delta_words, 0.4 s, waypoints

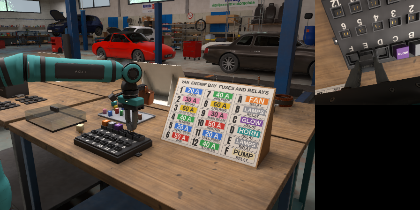R -113 386 1024, 0 100 0, -78 0 63, 27. Base. Camera 483, 0 28 96, 100 1 0

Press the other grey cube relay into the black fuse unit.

R down 4 away 2 tipaway 0 close 27 B500500500
